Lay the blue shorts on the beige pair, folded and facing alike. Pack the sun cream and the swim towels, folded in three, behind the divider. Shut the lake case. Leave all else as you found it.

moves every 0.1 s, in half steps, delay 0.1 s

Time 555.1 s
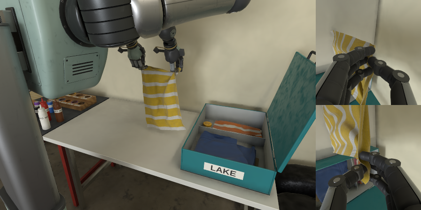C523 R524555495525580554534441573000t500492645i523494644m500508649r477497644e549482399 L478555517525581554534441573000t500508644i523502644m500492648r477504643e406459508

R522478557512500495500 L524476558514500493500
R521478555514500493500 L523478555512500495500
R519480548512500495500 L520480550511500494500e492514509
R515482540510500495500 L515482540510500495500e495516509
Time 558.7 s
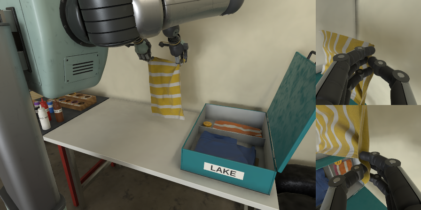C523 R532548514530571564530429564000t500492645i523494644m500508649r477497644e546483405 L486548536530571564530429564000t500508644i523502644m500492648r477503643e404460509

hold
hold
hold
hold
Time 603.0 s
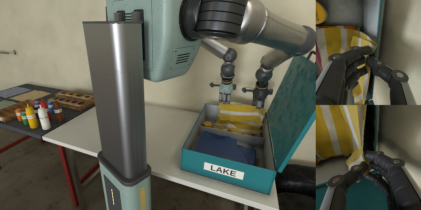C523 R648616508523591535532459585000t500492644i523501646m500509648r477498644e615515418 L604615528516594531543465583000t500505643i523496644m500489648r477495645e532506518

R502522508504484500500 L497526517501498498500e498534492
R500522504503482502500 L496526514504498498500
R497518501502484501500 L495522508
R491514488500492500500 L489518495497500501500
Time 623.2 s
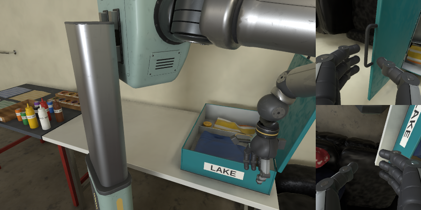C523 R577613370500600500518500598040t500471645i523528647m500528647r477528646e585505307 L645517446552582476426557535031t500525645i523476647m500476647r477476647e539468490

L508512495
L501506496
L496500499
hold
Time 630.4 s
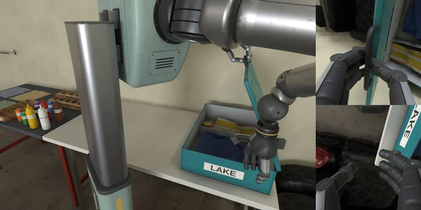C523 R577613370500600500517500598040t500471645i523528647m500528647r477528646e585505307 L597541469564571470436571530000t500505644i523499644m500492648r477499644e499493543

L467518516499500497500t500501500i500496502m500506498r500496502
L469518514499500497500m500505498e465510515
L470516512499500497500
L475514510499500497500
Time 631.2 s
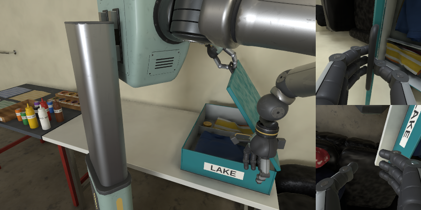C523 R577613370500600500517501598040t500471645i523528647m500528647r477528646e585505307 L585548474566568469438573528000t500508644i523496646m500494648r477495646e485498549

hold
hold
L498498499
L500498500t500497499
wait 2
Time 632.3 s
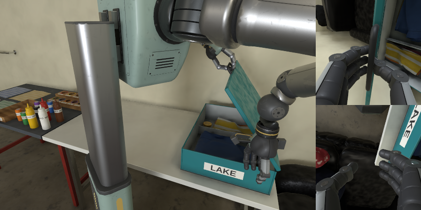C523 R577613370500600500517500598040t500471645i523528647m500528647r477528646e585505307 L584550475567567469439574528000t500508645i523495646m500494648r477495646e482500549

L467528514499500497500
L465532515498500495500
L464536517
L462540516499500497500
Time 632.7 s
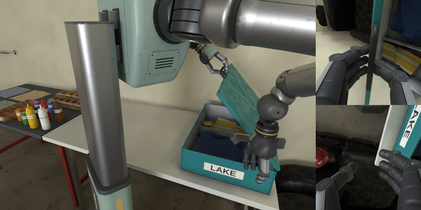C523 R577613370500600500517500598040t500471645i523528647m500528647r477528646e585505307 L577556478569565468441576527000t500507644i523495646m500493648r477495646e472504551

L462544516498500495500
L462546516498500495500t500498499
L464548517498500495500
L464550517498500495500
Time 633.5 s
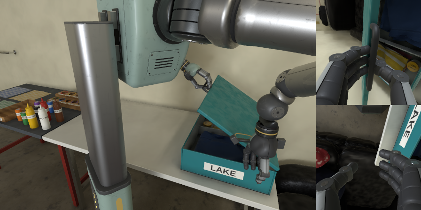C523 R577613371500600500517501598040t500471645i523528647m500528647r477528646e585505307 L561578485573559466446580525000t500508644i523496645m500493648r477496645e448513550

L472560511498500495500t500487495e483514494
L472562511499500496500
L475562510499500497500
L480558508498500499500
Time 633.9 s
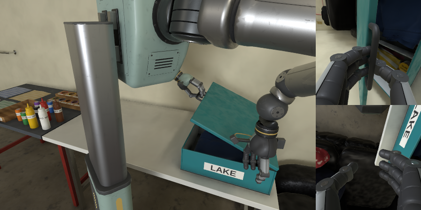C523 R576613371500600500517500598040t500471645i523528647m500528647r477528646e585505307 L555590488576555465450583523000t500508645i523499644m500491648r477499644e443516548

L483558507500500500500
L483556505500500500500
L488552504500500500500
L489550502500500500500
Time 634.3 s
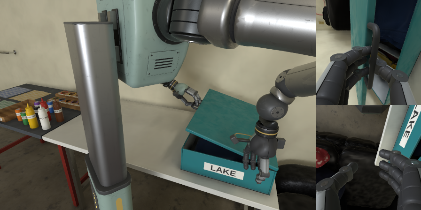C523 R576613371500600499517501598040t500471645i523528647m500528647r477528646e585505307 L551603490578552464453585522003t500510646i523499644m500489648r477499644e442520547

L491544501
L494540500501500503500
L496536501501500503500
L496530499501500503500t500483491
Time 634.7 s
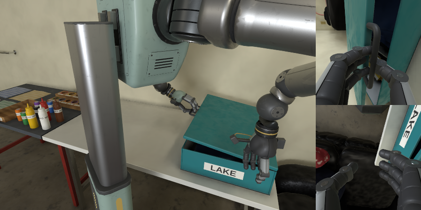C523 R577613371500600499517501598040t500471645i523528647m500528647r477528646e585505307 L548613491579549463455587521005t500511647i523499644m500488648r477499644e443526545

L499516497
hold
L501500498
hold
hold
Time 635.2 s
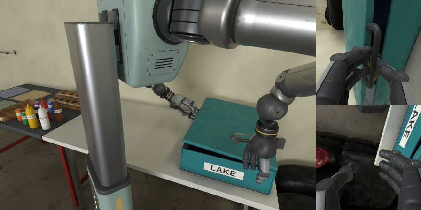C523 R577613371500600499517501598040t500471645i523528647m500528647r477528646e585505307 L548617492580548463456588520007t500512647i523499644m500488648r477499644e444529544

L499506497
L496512499
L496520499501500504500
L496524499501500503500
L496526499
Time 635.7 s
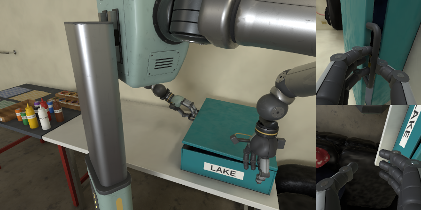C523 R577613371500600499517501598040t500471645i523528647m500528647r477528646e585505307 L547620492580547463457588520007t500513647i523499644m500488648r477499644e445530544

L497524497e515508499
L499524497501500504500t500480490m500515496
L499522497
L499520497
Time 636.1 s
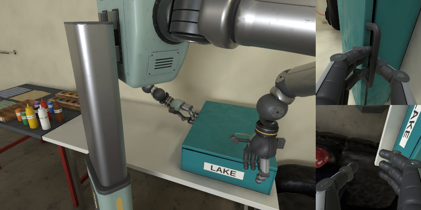C523 R577613371500600499517501598040t500471645i523528647m500528647r477528646e585505307 L547625492581546463458589519009t500513647i523499644m500487649r477499644e447533543

L499520497502500505500t500482491m500518494
L501522496
L504524495
L504524495504500508500
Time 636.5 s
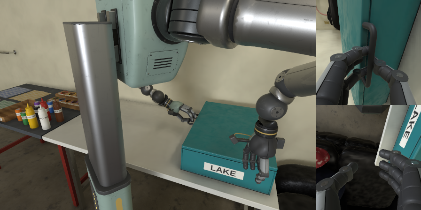C523 R576612371500600500517500598040t500471645i523528647m500528647r477528646e585505307 L546627492582544462460590518009t500508645i523499644m500482650r477498644e447535542

L504524495
hold
hold
L506522494
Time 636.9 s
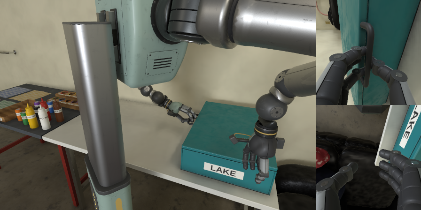C523 R576613371500600499517500598040t500471645i523528647m500528647r477528646e585505307 L546628493582543462461590518009t500505644i523497645m500479650r477497645e447536541

hold
L506522494
hold
L506520496t500490495m500521495
L501510498t500498497i500496501m500516496r500496500
L497500503t500512500i500490501m500505497r500490501
L497498503t500518501i500478502m500494498r500478502
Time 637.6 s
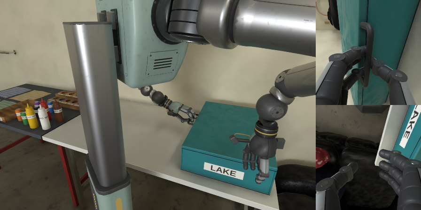C523 R576613370500600499518501598040t500471645i523528647m500528647r477528646e585505307 L546628493581544462460590519010t500506644i523495645m500478650r477495645e447536542

Lt500518501m500493498r500480502
Lt500517501i500485501m500494498
Lt500510500m500497499
Lm500500499
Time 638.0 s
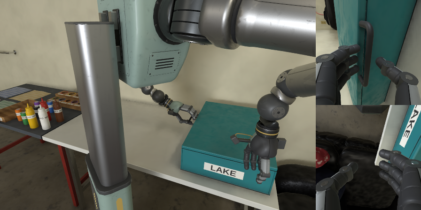C523 R577613371500600499518501598040t500471645i523528647m500528647r477528646e585505307 L546628493580547463457588520035t500525645i523475647m500473647r477475647e447534542

hold
L500498500
hold
hold
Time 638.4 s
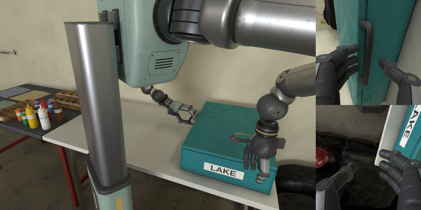C523 R577613371500600499517501598040t500471645i523528647m500528647r477528646e585505307 L546628493580547463457588520038t500529645i523473647m500473647r477473647e447534542

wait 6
L498500499
hold
L499500497
hold
hold
L485492507t500502500i500499500m500499500r500498500
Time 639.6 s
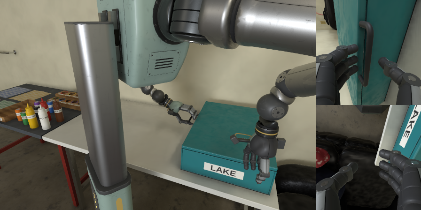C523 R577613371500600499517501598040t500471645i523528647m500528647r477528646e585505307 L546628493580547463457588520038t500529645i523473647m500473646r477473647e447534542

L470484512t500505500i500495500m500495500r500495500
L457476518t500508500i500492500m500492500r500491500
L452470521t500510500i500490500m500490500r500490500
L449466522
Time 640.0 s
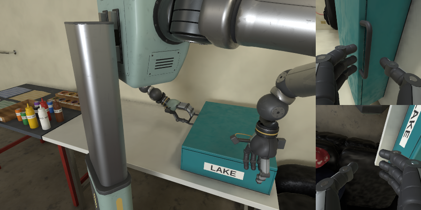C523 R577613371500600499517501598040t500471645i523528647m500528647r477528646e585505307 L540625496580547463457588520045t500532645i523469647m500469647r477469647e442530543

L452462521
L454458522
L456456520t500501500
L456454520
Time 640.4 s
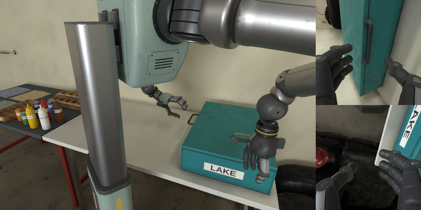C523 R577613371500600499517501598040t500471645i523528647m500528647r477528646e585505307 L530617500580547463457588520059t500539645i523462647m500462647r477462647e432520544

L457454518
L460456517
L462460516
L469468514
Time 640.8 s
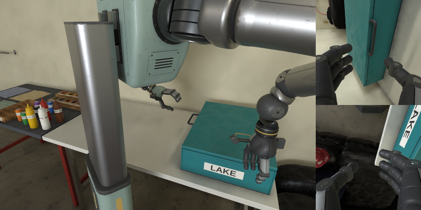C523 R577613371500600499517501598040t500471645i523528647m500528647r477528646e585505307 L521607505580547463457588520060t500539645i523462647m500462646r477462647e423508543

L475474510
L486486503
hold
hold
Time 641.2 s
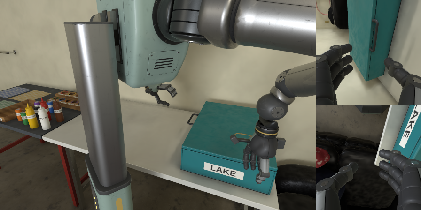C523 R577613371500600499517501598040t500471645i523528647m500528647r477528646e585505307 L516602507580547463457588520060t500539645i523462647m500462646r477462647e418502541

hold
L498498499
hold
hold
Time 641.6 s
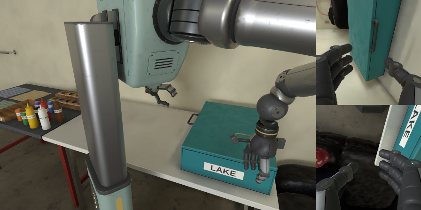C523 R577613371500600499517501598040t500471645i523528647m500528647r477528646e585505307 L516602507580547463457588520060t500539645i523462647m500462646r477462647e418502541

hold
hold
hold
hold
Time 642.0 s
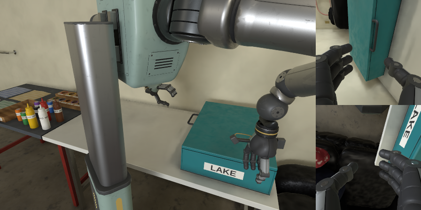C523 R577613371500600499517501598040t500471645i523528647m500528647r477528646e585505307 L516602507580547463457588520060t500539645i523462647m500462646r477462647e418502541

done
